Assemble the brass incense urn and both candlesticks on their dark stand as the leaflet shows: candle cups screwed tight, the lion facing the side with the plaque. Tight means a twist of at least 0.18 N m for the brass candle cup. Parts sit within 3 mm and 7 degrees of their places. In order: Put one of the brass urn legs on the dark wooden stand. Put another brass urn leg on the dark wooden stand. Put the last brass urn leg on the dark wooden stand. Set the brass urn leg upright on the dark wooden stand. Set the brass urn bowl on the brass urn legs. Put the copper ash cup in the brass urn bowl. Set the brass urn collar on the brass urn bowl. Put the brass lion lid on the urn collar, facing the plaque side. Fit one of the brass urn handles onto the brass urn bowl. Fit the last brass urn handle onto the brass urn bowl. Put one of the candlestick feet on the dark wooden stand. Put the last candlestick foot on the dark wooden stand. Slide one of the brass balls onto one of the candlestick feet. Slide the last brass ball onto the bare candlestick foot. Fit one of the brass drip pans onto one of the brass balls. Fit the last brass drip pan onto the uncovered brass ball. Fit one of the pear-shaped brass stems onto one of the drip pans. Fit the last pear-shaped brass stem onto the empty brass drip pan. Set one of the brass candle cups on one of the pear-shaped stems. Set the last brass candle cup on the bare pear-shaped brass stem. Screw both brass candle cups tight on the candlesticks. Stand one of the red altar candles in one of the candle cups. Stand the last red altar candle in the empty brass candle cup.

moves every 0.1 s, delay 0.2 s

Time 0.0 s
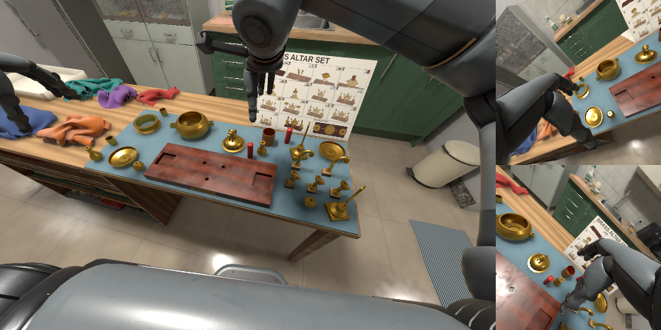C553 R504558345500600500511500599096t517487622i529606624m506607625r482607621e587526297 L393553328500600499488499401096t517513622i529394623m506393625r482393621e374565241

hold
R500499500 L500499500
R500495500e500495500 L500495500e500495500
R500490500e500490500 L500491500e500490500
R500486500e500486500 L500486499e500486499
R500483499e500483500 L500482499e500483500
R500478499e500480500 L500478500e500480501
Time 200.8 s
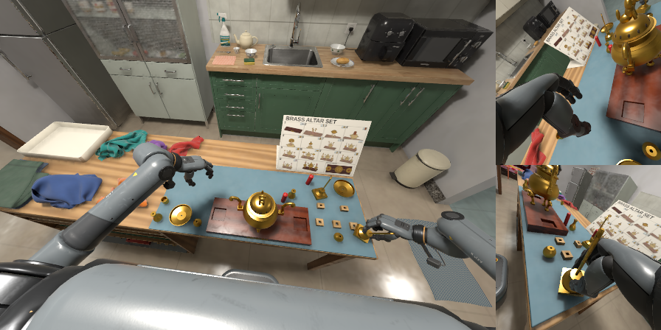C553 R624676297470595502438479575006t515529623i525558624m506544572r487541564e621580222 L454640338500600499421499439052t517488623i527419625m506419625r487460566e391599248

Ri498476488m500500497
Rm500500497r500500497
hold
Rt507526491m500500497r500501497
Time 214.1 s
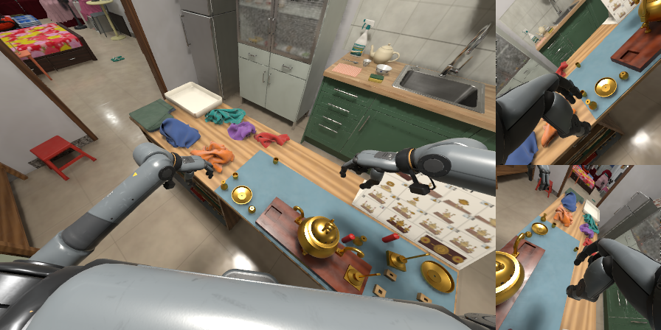C553 R586612322500600500437500578028t517515623i526576625m506544575r487540566e622523228 L454640338500600499421499439052t517488623i527419625m506419625r487460566e391599248

R508502502
R518505506
R532510510
R544513513
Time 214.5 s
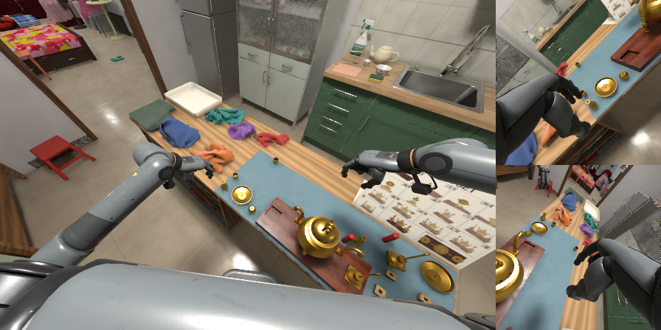C553 R590613323500600500437500578028t517515623i526576625m506544575r487540566e624524229 L454640338500600499421499439052t517488623i527419625m506419625r487460566e391599248

R552515514
R555517513
R555519507
R555520500
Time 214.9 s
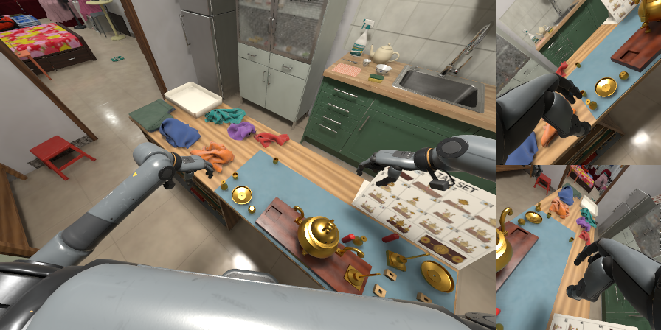C553 R611620329500600500437500577028t517515623i526576625m506544575r487540566e627536231 L454640338500600499421499439052t517488623i527419625m506419625r487460566e391599248

R553521492499502500500
R550522484498505502500
R546523475498508504500
R542523467497509505500
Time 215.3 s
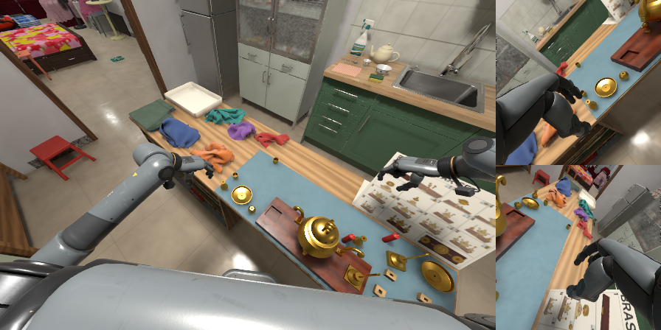C553 R634629326498600499439500580028t517515623i526576625m506544575r487540566e628546232 L454640338500600499421499439052t517488623i527419625m506419625r487460566e391599248

R535523460497511506500
R527521454497512506500
R520520449497512507500
R513519446497511507500e499496482
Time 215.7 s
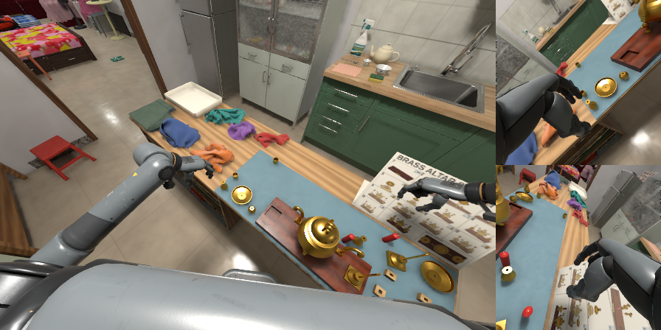C553 R650640306487599496455498589028t517515623i526576625m506544575r487540566e628547227 L454640338500600499421499439052t517488623i527419625m506419625r487460566e391599248

R508520445497511508500e497503475
R505522447497512508500e497513469
R503530453498512508500e495527469
R503535462498511507500e492538470
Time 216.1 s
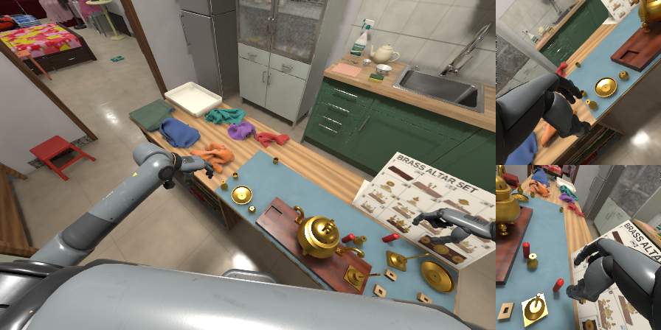C553 R653648285475597495470497595028t517515623i526576625m506544575r487540566e627549217 L454639338500600499421499439052t517488623i527419625m506419625r487460566e391599248

R500538477499509506500e491544480
R498535489499507505500e490541490
R497526497499505503500e493530497
R497515500e495517498
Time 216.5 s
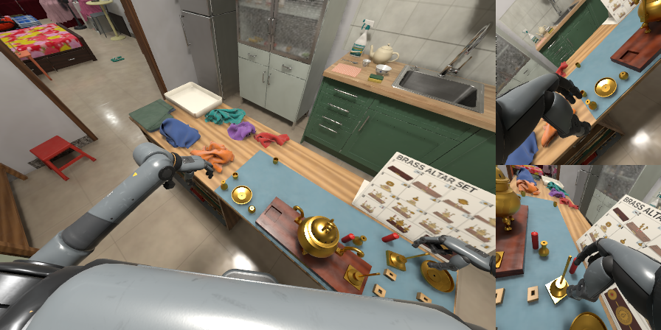C553 R653664274466594498484496599028t517515623i526576625m506544575r487540566e623566208 L454639338500600500421499439052t517488623i527419625m506419625r487460566e391599248

R498506500500501500500e498507499
hold
R500500500
hold
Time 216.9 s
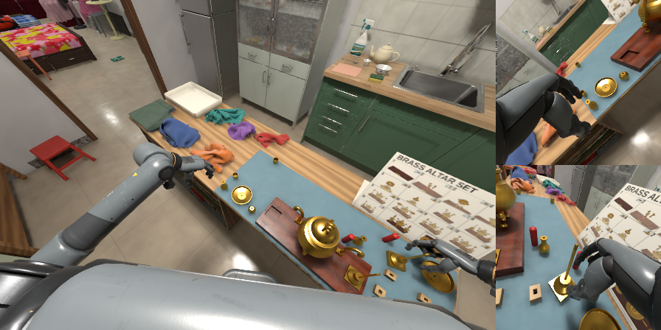C553 R652668274464593499486496599028t517515623i526576625m506544575r487540566e622571208 L454640338500600499421499439052t517488623i527419625m506419625r487460566e391599248

hold
hold
R498503500
R497507500500499500500
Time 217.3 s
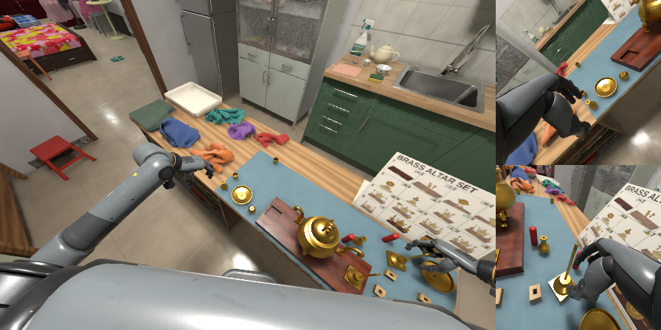C553 R652668274464593499486496599028t517515623i526576625m506544575r487540566e622571207 L454640338500600499421499439052t517488623i527419625m506419625r487460566e391599248

R495511500
R493515500
R493517500
R493516500t500503500i500498500
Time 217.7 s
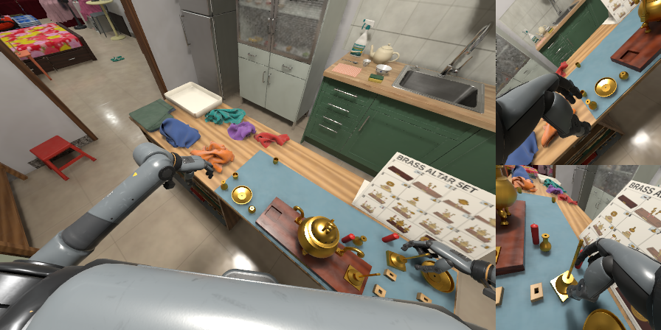C553 R650672274464593498485496599028t517515623i526576625m506544575r487540566e621574208 L454640338500600499421499439052t517488623i527419625m506419625r487460566e391599248

R495512500t500505500i500496500
R496508499t500505500
Rt500504500i500496500
Rt500504500i500496500
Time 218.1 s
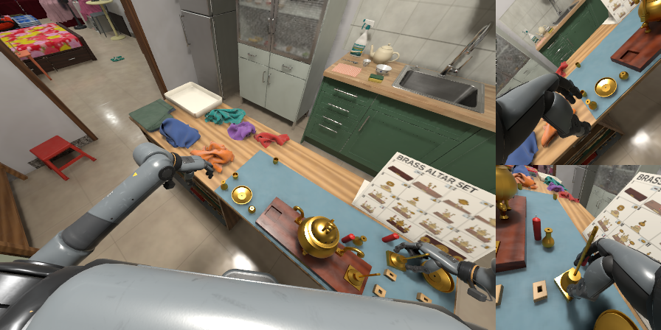C553 R648678274464593498485496599023t517519623i526573624m506544575r487540566e619578209 L454640338500600499421499439052t517488623i527419625m506419625r487460566e391599248

Rt500504500
Rt500504500i500496500
Rt500504500
Rt500504500i500497500
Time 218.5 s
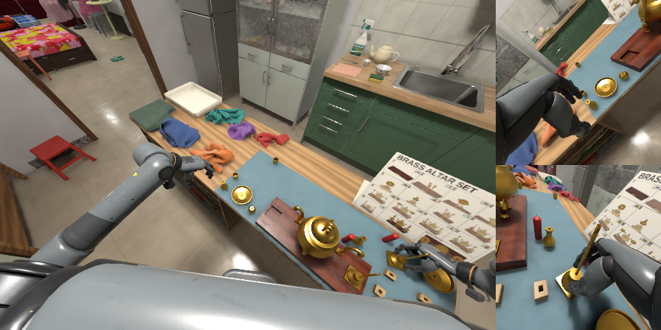C553 R648678274464593498485496599016t517524624i526569624m506544575r487540566e619578209 L454640338500600499421499439052t517488623i527419625m506419625r487460566e391599248

Rt500504500i500497500
Rt500504500i500497500
Rt500499500i500497500
Ri500497501
Ri500497501
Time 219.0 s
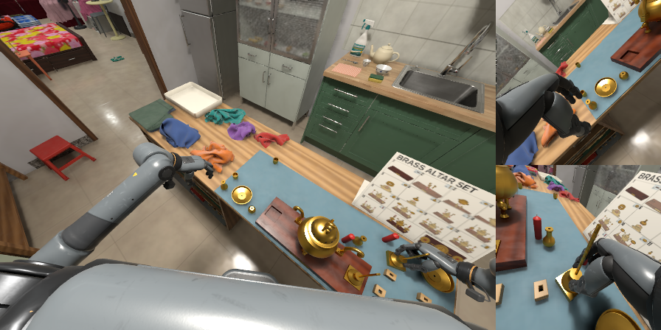C553 R648678274464593498485496599010t517527624i525565625m506544575r487540566e619578209 L454640338500600499421499439052t517488623i527419625m506419625r487460566e391599248

Ri500495500
R500498500i499493500
R500495500t500502500i500497499
R500491500t501512497i499489495m500500499r500500499
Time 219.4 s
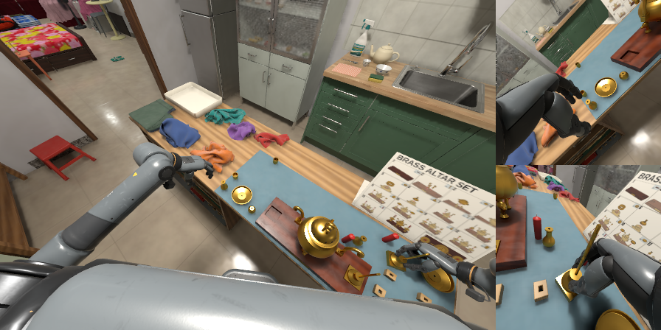C553 R647678274464593498485496599010t517526624i525561625m506544575r487540566e619578209 L454640338500600499421499439052t517488623i527419625m506419625r487460566e391599248

R500487500t502523493i498480490m500500497r500500497
R500486500t504530490i498473487
R499487500m500500497r500500497
R500491501t507525491m500500497r500500497
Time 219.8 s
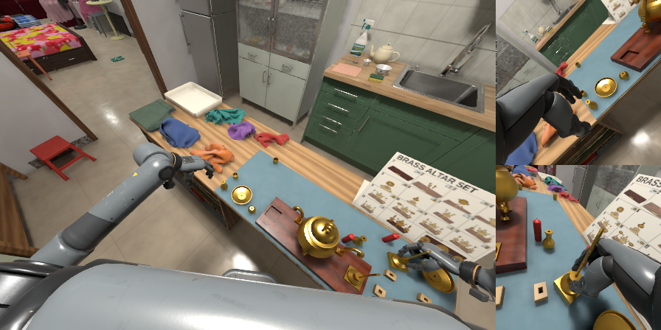C553 R647674274464593498485496599008t514527623i525559625m506544573r487540564e620575207 L454640338500600499421499439052t517488623i527419625m506419625r487460566e390599248

Rt505520493m500500497
R499502499t504516494i499486493m500500497r500500497
Rm500500497
Rt505517493i499485492m500500497r500501497
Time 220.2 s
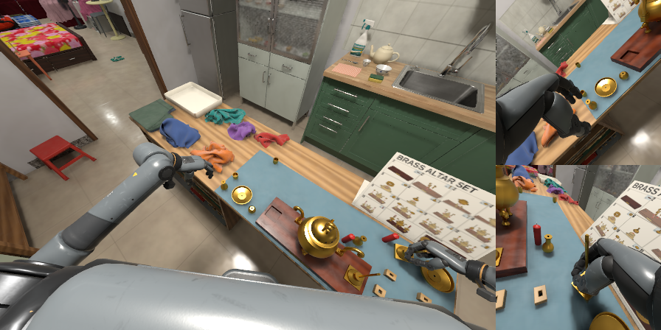C553 R648672274464593498485496599000t515540620i524546620m506544569r487540561e621573206 L454640338500600499421499439052t517488623i527419625m506419625r487460566e391599248

Rt505518493i499484492m500500497
Rr500501498
Rt506519493i499483491m500501498r500501499
Rt505515495i499487494m500501498r500501498
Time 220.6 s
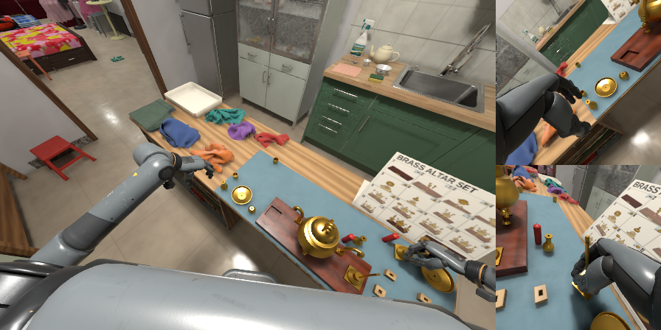C553 R648672274464593498485496599000t514540621i523546621m506544565r487541558e620573206 L454640338500600499421499439052t517488623i527419625m506419625r487460566e391599248

Rt504507498i500495498m500500497r500501498
Rt503499500i500502501m500501497r500501498
Rt502498501i500504502m500501500
Rt502496501i501507503m500500502r500500501
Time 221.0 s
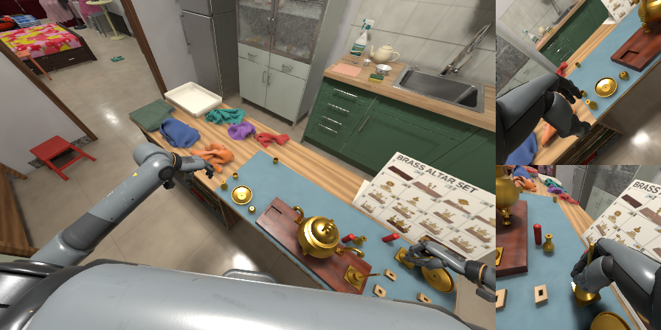C553 R648672274464593498485496599000t514539622i523546622m506545562r486543556e620573206 L454640338500600499421499439052t517488623i527419625m506419625r487460566e391599248

Rt501488501i502518503m500499505r500499505
Rt500480501i502524502m500499507r500498507
Rt500481501i502523500m500499507r500498509
Rt500485500m500500506r500498507
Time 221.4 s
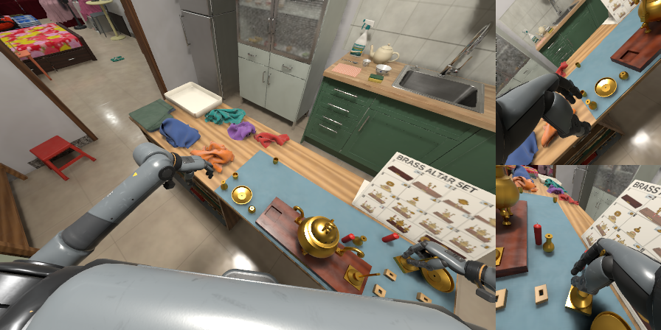C553 R648672274464593499485496599005t516530623i525559626m506545565r487542558e620573206 L454640338500600499421499439052t517488623i527419625m506419625r487460566e391599248

Rt501491499m500500506
Rr500500502
Rt502498500
R501497501t501500500
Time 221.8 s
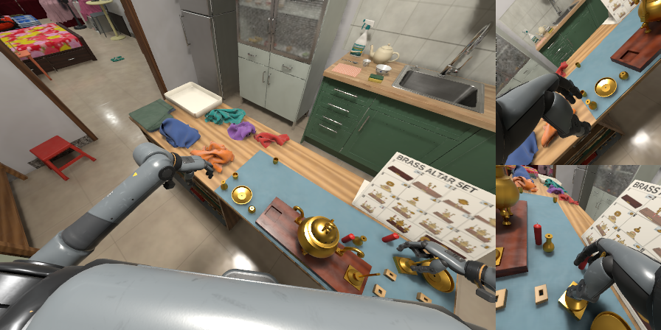C553 R648672274464593499485496599032t516512623i526577625m506544573r487540566e620573206 L454640338500600499421499439052t517488623i527419625m506419625r487460566e391599248

R503493501t501502500
R505488500t500503500
R506483500t500504500
R506484500
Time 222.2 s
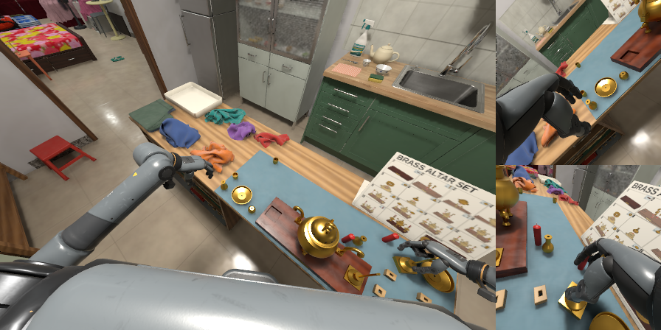C553 R648670274464593499485496599033t518512623i526577625m506544574r487540567e621572206 L454640338500600499421499439052t517488623i527419625m506419625r487460566e391599248

R504488501t500503501
R502494500
Rt499501500
hold
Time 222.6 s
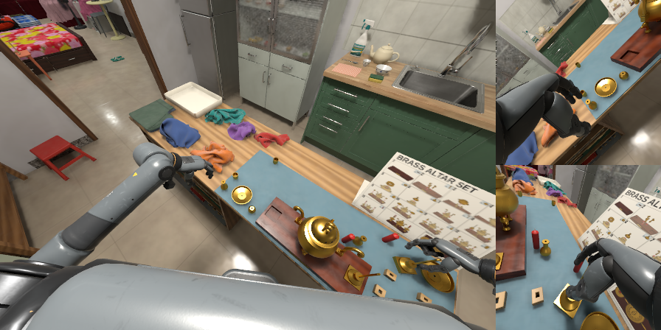C553 R651664274464593498485496599029t518515624i526577625m506544574r487540567e622568205 L454640338500600499421499439052t517488623i527419625m506419625r487460566e391599248

hold
R503497499500499500500
R506496499500497500500
R511497499500492500500
R514501497500487500500
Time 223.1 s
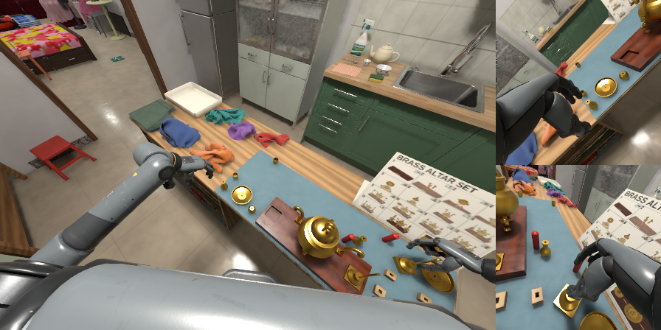C553 R652663274464593498484496599029t517516623i526577625m506544574r487540567e622568206 L454640338500600499421499439052t517488623i527419625m506419625r487460566e391599248

R514506497500484500500
R510511496500484500500
R504511497499488500500
R500508498499493500500
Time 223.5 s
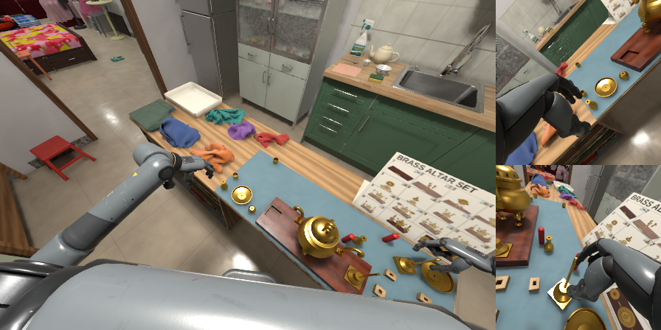C553 R657665273465593492465495594029t517516623i526577625m506544574r487540567e622577217 L454640338500600500421499439052t517488623i527419625m506419625r487460566e391599248

R500504499
hold
hold
hold
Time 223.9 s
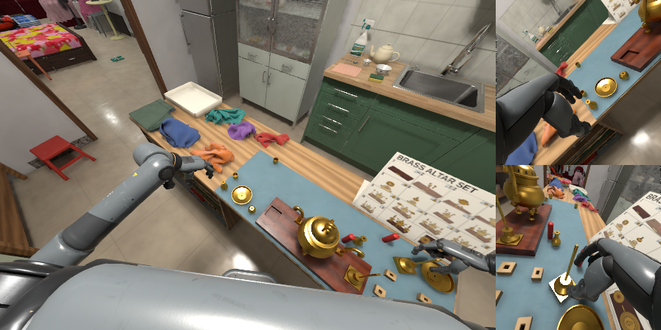C553 R658668272466593488457496590029t517516623i526577625m506544574r487540567e622579222 L454640338500600499421499439052t517488623i527419625m506419625r487460566e391599248

R499503500
R497507499
R495512498
R494516498
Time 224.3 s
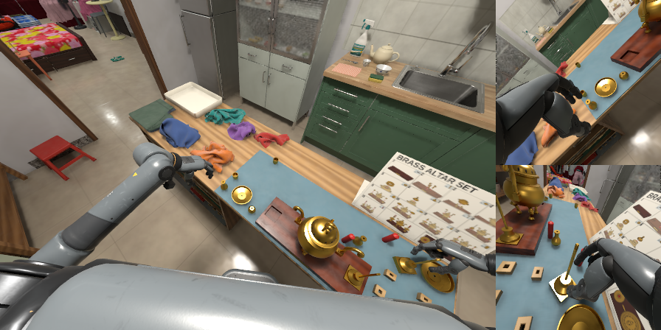C553 R657669272466593488457496590029t517516623i526577625m506544574r487540567e621580222 L454640338500600499421499439052t517488623i527419625m506419625r487460566e391599248

R493517498501500500500
R494516498t500502500i500496499
R496513498t500505500i499494499
R497508499
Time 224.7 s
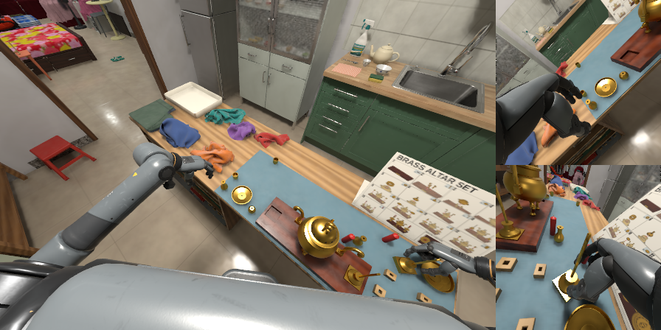C553 R655676271466593489457495590028t517516623i526577625m506544574r487540567e620584224 L454640338500600499421499439052t517488623i527419625m506419625r487460566e391599248

R498504499t500504500i500496500
Rt500503500i500497500
Rt500503500i500497500
Rt500504500i500497500
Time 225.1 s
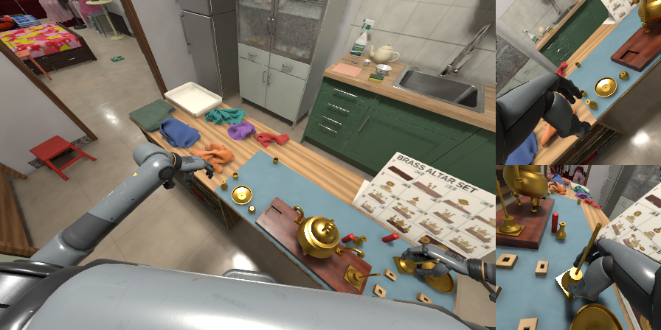C553 R654678270466593489457495590020t517521623i526570625m506544574r487540567e619586224 L454640338500600499421499439052t517488623i527419625m506419625r487460566e391599248

Rt500504500i500497500
Rt500504500i500497500
Rt500504500i500497500
Rt500504500i500497500
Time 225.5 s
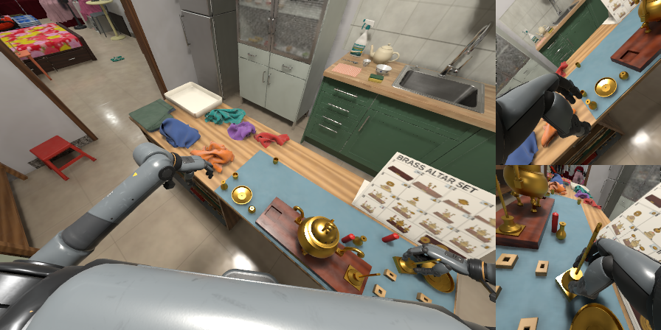C553 R654678270466593489457495590013t517526623i525566624m506544574r487540567e619586224 L454640338500600499421499439052t517488623i527419625m506419625r487460566e391599248

Rt500504500i500497500
Rt500499500i500497500
Rt500498500i500497500
Ri500496500
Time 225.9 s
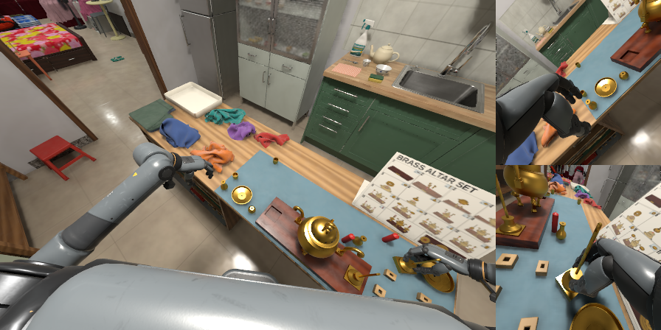C553 R654678270466593489457495590011t517527624i525563625m506544574r487540567e619586224 L454640338500600499421499439052t517488623i527419625m506419625r487460566e391599248

R500498501t500501500i500501500
R500495500t501511497i499492497m500499499r500500499
R500490500t502522494i499483493m500500497r500500497e504490492
R500487500t503527490i498475488
R500486500t504525491i498476489m500500497r500500497
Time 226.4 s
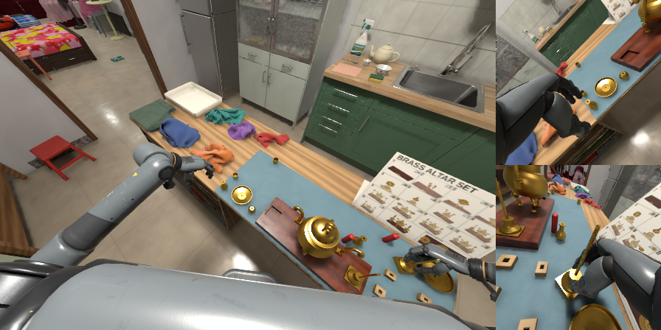C553 R654677270466593489457496590008t516528623i525562624m506544574r487540566e620584222 L454640338500600499421499439052t517488623i527419625m506419625r487460566e391599248

R499487500i498476489m500500497r500500497
Rt507523492m500500497r500500497
R500496500m500500497r500500497
Rt508523492m500500497r500500497
